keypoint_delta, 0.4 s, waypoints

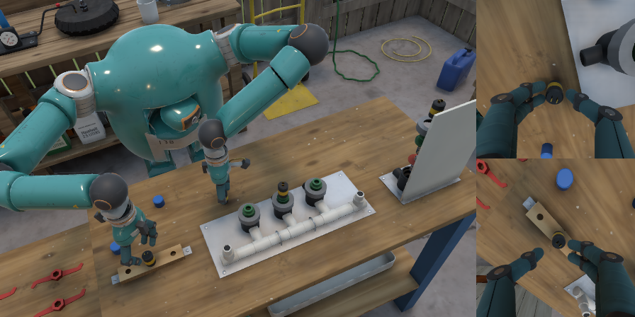R -301 783 437, 0 100 0, 29 0 96, 36, tips 0 -27 145, 12 26 146, -12 26 146. L -115 829 633, -1 100 1, 3 1 -100, 31, tips 0 24 145, 12 -23 146, -12 -23 147. Base. Camera 1725, -6 73 68, 100 9 0

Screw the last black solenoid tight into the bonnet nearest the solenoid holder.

R498510506502499510496499489t500503500i500498500m500497500 L500501500500500509500500491t500496500i500505500m500505500 B500500500
